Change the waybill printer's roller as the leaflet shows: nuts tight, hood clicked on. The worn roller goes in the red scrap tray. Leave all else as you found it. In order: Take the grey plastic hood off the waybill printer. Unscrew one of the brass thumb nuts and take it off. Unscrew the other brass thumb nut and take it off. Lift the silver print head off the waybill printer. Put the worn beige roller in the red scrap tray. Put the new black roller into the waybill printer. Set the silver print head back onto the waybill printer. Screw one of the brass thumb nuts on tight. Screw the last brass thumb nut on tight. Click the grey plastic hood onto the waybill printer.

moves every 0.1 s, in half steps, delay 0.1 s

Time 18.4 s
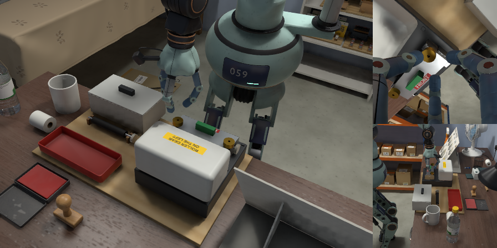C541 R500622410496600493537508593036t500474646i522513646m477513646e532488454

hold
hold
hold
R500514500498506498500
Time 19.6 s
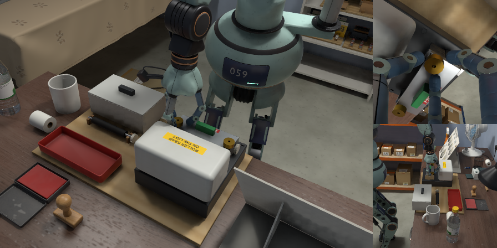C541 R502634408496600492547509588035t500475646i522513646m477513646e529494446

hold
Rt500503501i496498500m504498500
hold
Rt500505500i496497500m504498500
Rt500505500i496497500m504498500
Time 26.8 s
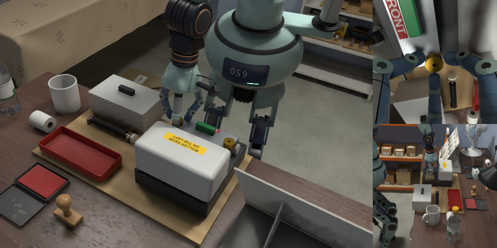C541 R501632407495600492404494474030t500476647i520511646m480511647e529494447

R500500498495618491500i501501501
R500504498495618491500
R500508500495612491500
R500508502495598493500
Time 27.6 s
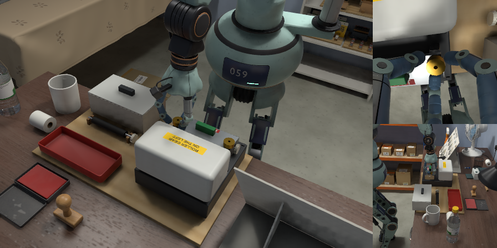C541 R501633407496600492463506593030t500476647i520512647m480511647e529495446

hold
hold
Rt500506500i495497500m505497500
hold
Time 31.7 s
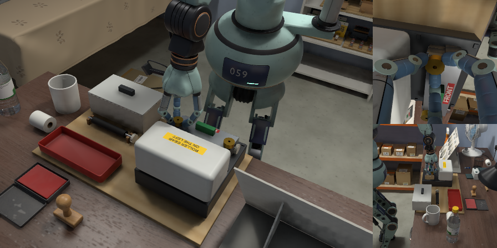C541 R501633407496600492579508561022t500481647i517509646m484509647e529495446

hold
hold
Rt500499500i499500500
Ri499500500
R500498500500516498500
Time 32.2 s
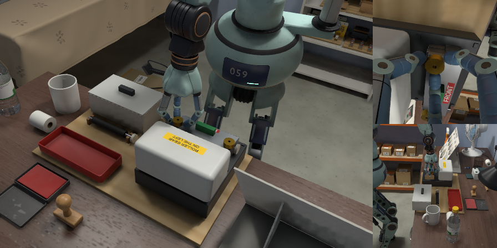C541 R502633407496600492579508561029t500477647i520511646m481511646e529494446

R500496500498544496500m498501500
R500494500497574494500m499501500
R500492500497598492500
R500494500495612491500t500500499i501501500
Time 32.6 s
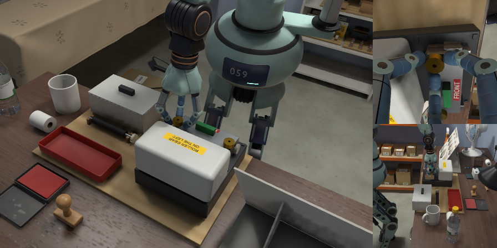C541 R502632407496600492597506524030t500477647i519511646m480512646e529494446

R500498500495616491500
R500500500495620491500
R500500500495618491500
R500500500495618489500
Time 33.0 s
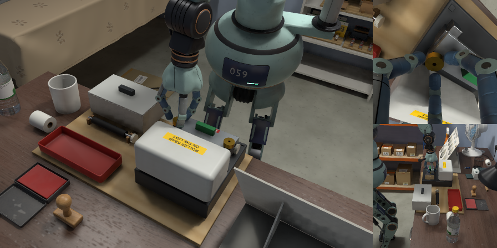C541 R501632407495600492587500451030t500477646i520511646m480512646e529494447

R500500500495616489500
R498500498495616491500
R500500498495618491500
R500500500495616491500
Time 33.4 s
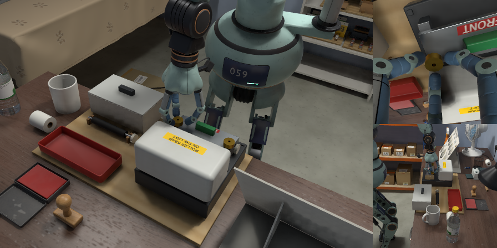C541 R501632407496600492516493402030t500477646i520512646m481512646e529494447

R500500502495616491500
R500500500495620491500
R500500500495616491500
R500500500493618491500
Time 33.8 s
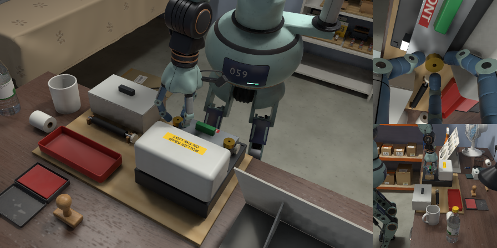C541 R501632407496600493426492433030t500477646i520512646m480512646e529494446

R500500500493618491500
R500500500495618489500
R500500500495618489500
R500502500495616491500
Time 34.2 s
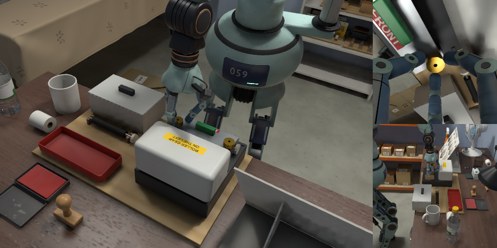C541 R502632407496600492400496505029t500477646i519510646m480512646e529493447

R500506500495616491500
R500508500495608491500
R500508500497588492500
R500506500498558496500
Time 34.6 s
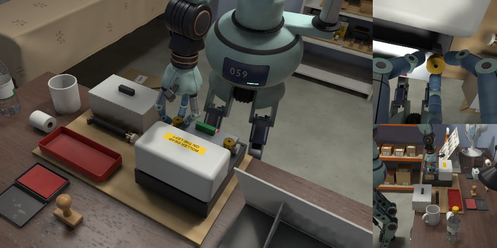C541 R502633407496600492438504578030t500477646i520511646m480512646e529494446

R500502500498528498500
hold
hold
hold
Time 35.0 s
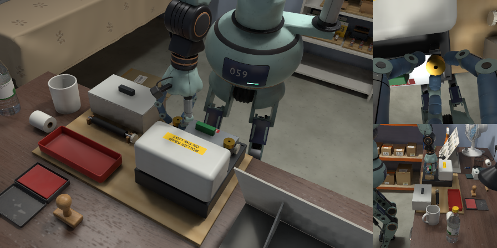C541 R502633407496600492461506592030t500477646i520511646m480512646e529495446

Rt500504500i496498500m504497500
hold
Rt500504500
Rt500504500i501500500m499500500
Rt500502499i497498498m503498498
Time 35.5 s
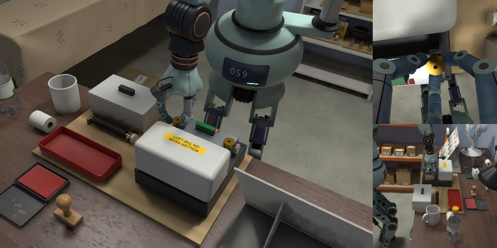C541 R502633407496600492461506592025t500481647i519511647m482510647e529494446

Rt500506497i490495495m510494495
Rt500510495i484491492m516491492
Rt500512494i483491491m517491491
R500500500502484502500i484491492
R500500500502456504500t500511495m516492492
R500500500503426506500
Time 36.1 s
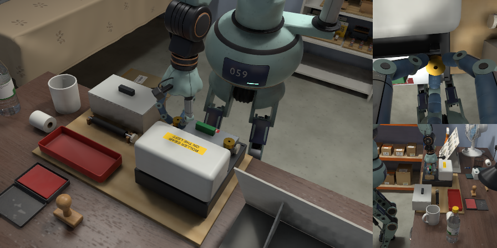C541 R502634407496600492452505588021t500482645i517510646m484509646e529495446

R500500500505402507500
R500500500505390509500
R500500500505384509500
R500500500505384509500
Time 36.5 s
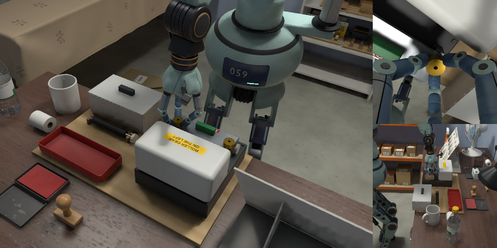C541 R501633407496600492405499532021t500482645i516510646m483509646e529495446

R500500498505384509500
R500500498505384509500
R500500498505382509500i486489492m518493491
R500500498505380509500
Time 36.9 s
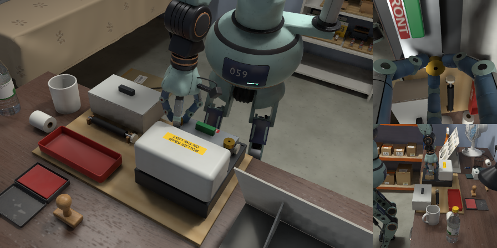C541 R502633407496600492415493448021t500483645i515511646m483508646e529495446

R500500498505382511500
R500500498505384511500
R500500498505382509500i487489492m519494490
R500500498505382509500
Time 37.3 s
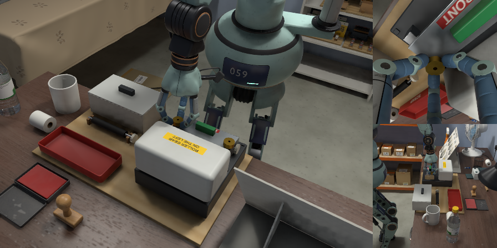C541 R501633407496600493499492400021t500482646i515510646m483508646e529495446

R502500498505384509500
R502500498505382509500
R502500498505380509500
R502500498505382509500i488490493m518494491
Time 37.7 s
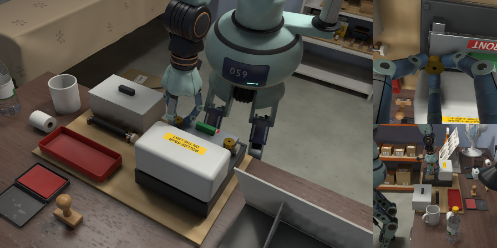C541 R501633407496600493576498435021t500481646i515509646m484509646e529495446

R502500500505380511500
R500500500503382510500
R500500500505384509500
R500500500505394509500
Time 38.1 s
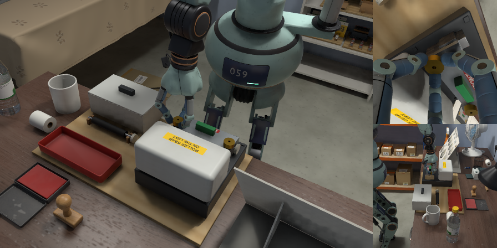C541 R501633407496600492600504508021t500481646i516508646m485510646e529494446

R502500500503412508500t500513494i487492493m516492492
R500500500500440504500
R500500500500472502500
hold
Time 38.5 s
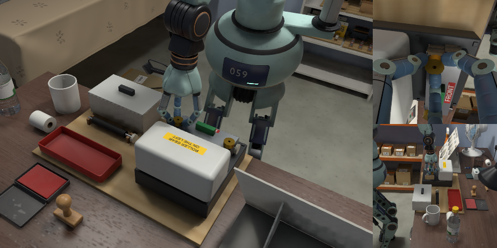C541 R501633407496600492580508560021t500481646i517508646m485509646e529494446

hold
Rt500510496i490494495m511494494
Rt500503499i496498499m504498499
Rt500499500i501500500m499501500
Rt500497500i502501500m498502500
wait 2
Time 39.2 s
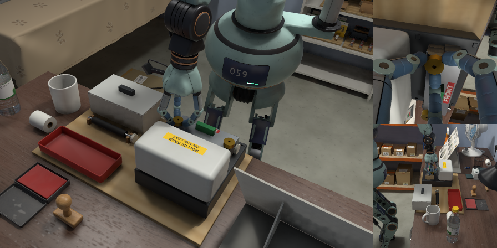C541 R502633407496600492579508560025t500479647i518509646m483510646e529494446

R500500500500506500500
R500498500500530498500
R500494498498558496500
R500492498495588493500
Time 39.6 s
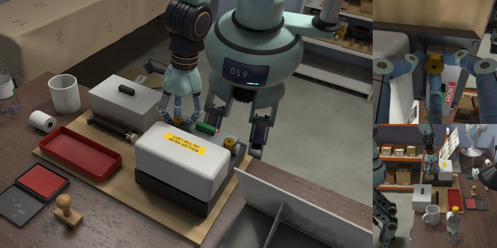C541 R502633407496600492585508552027t500477647i519510646m483511646e529494446

R500492500495608491500
R500496502495614491500
R500498500495616491500
R500500500495618491500m498500500
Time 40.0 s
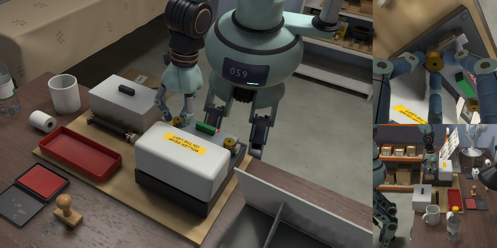C541 R501632407496600492598503481027t500477647i519510646m483511646e529493447

R500500500495616491500i500501500
R502500500495618489500
R500500500495618489500i501501501
R500500500495618491500
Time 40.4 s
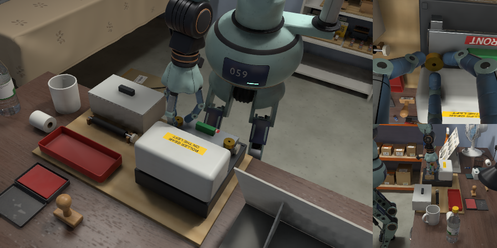C541 R502631407496600492547495412028t500477647i519510646m481511646e530493447

R500500500495618491500
R500500500495618491500i500501500m499501500
R500500500495618491500
R500500500493616491500
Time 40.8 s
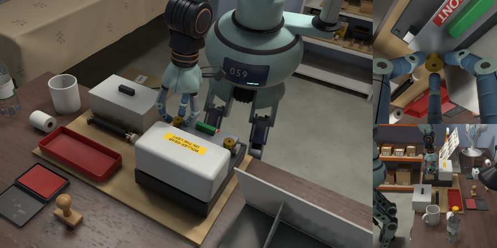C541 R502631407496600493452491413030t500477647i520511647m480511646e529493447

R500500500493620491500
R500500500495618491500
R500500498495618489500
R500500500495618489500
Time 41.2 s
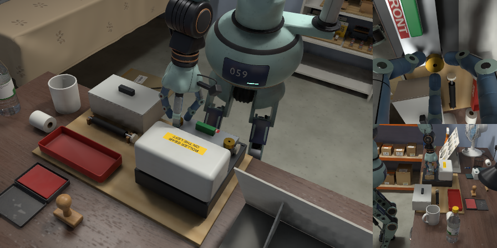C541 R502631407495600492404493472030t500477647i520512647m480512646e530493447

R500502500495618491500
R500504500495616491500
R500506500495612491500
R500508500495596493500
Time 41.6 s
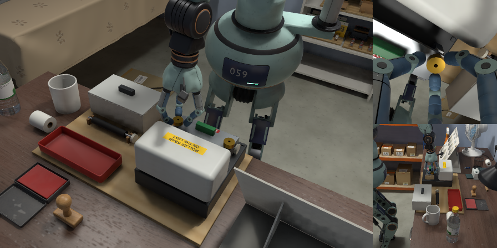C541 R502632407496600492424502565030t500477647i520512646m480512646e529494446

R500508500497576494500
R500504500498542496500
hold
R500500500500502500500
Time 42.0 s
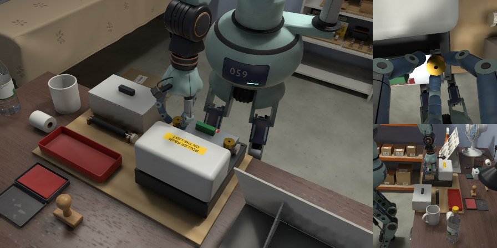C541 R502633407496600492461506592030t500477647i520512646m480512646e529495446

hold
hold
Rt500505500i496497500m503498500
hold
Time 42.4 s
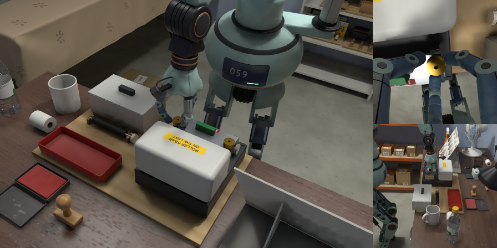C541 R502633407496600492462506592030t500478647i520512647m480512646e529495446

Rt500505500i496497500m503498500
Rt500501500i500500499m504498501
Ri498499499m500500501
Rt500506497i492495496m506497497
Rt500510496i486492494m510494494
Rt500510496m511494494
R500500500500496502500
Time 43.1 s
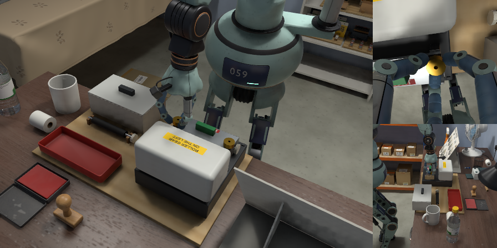C541 R502633407496600492462506592022t500482646i517510647m483509646e529495446

R500500500502470504500i488492494
R500500500503440506500
R500500500503412506500
R500498500505392507500
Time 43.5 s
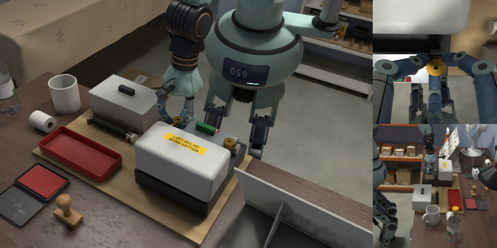C541 R502633407495600492442504581021t500483646i517510647m483509646e529495445

R500500500505386509500t500510495i487491493m512494493
R500500500505382511500t500512495i485490492m514493493
R500498500505382511500t500512494i484488491m516492491
R500498498505382509500
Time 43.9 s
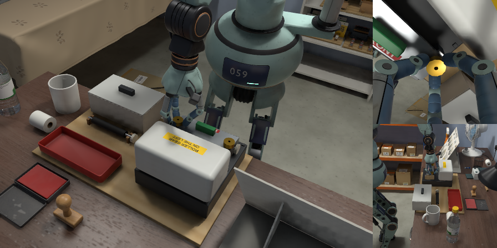C541 R502633407496600492401497512021t500483646i516510647m483509646e529495446

R500500498505382509500
R500498498505382509500m517492491
R500498498505382511500
R500500498505382511500
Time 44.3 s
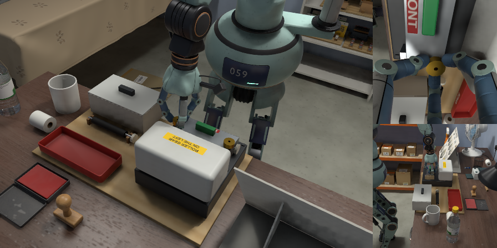C541 R502633407496600492429492430021t500483646i516510646m483509646e529495446

R500498498505382509500
R500498496505382509500
R500500496505382509500
R502500498505384511500i486490492
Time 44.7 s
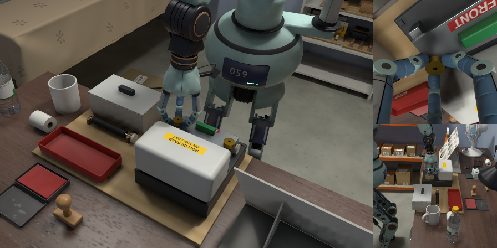C541 R501633407496600492510493401021t500482646i516509646m483509646e529495446

R502500498503382512500
R502500498505384509500
R502500498505384509500
R502500498505382509500
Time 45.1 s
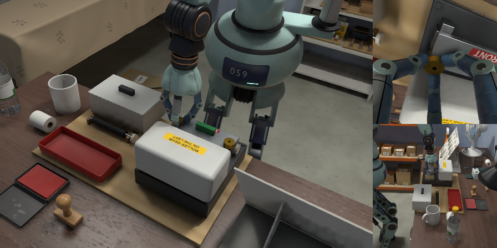C541 R501633407496600492583499444021t500482646i516508646m483508646e529495446

R502500498505382509500
R502500500505384509500
R502500500503400510500
R502500500503424506500
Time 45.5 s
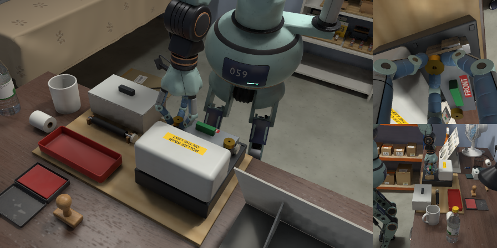C541 R501633407496600493596506529021t500481646i517508646m484509646e529495446

R502500500500458504500
hold
R502500500500498500500t500515493i484493492m514493492
hold
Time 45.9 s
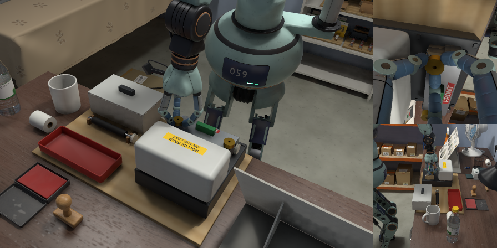C541 R502633407495600492579508561021t500481647i517508646m485509646e529494446

hold
Rt500511495i488494494m511494494
Rt500504499i496498499m504498499
Rt500499500i501500500m499501500
Rt500497500i502502500m497502500
R500500500i502502500
Ri501501500
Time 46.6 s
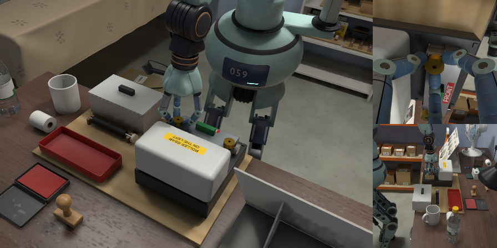C541 R502633407496600492579508561026t500478647i519509646m483510646e529494446

R500498500500506500500
R500496500498530498500t500499500i500501500
R500494500497558494500m499501501
R500492500495588493500i500502500
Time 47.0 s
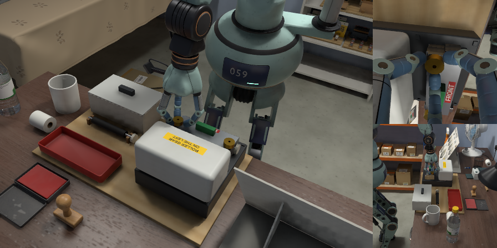C541 R502633407496600492588508548028t500478647i520510646m481511646e529494446

R500492498495608491500
R500496500495616491500m499500500
R500500500495618491500
R500500500495616491500
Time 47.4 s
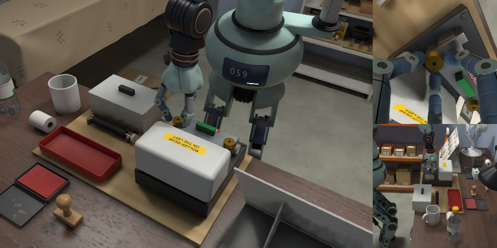C541 R502631407496600492598503480030t500477647i520512646m480511647e530493447

R500500500495616491500
R500500500495616491500
R500500500495616489500
R498500498495618489500
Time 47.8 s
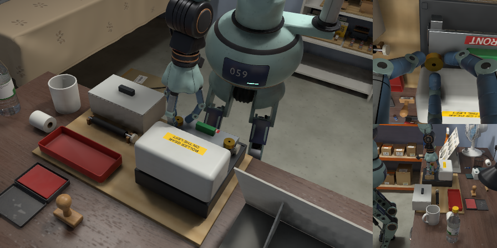C541 R502631407495600492548496412029t500477647i520512646m481511646e530493447

R498500498495618491500
R500500500495618491500
R502500500493618491500
R500500500495618491500
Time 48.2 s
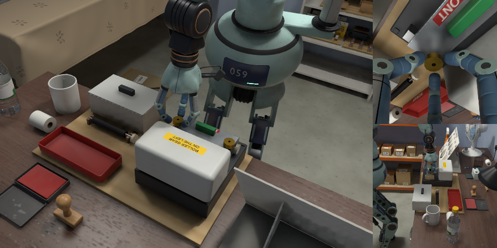C541 R501631407496600493462491408030t500477647i520512646m480511646e529493447

R500500500495616491500
R500500500495618491500
R500500500495616491500
R500500500493618491500
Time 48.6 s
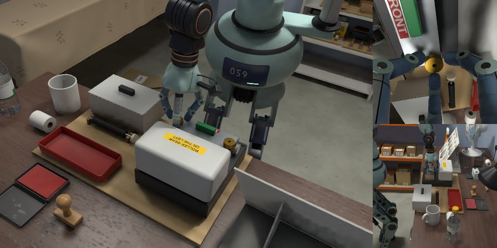C541 R502631407496600493404494472030t500477647i520512646m480511646e530493447

R498502500493618491500
R500504500495618491500i501501501
R500506500495614491500
R500508500495596493500
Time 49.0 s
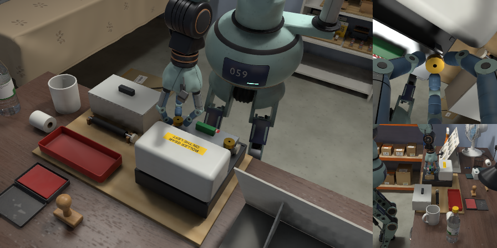C541 R501632407495600492418501557030t500477647i520512646m480511646e529494446

R500508500497576492500
R500504500498542496500
hold
hold
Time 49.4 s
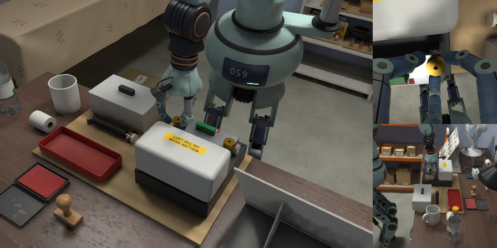C541 R501633407496600492461506592030t500477647i520512647m480511646e529494446

hold
Rt500506499i495497499m504498500
hold
Rt500505500i495497500m504498500
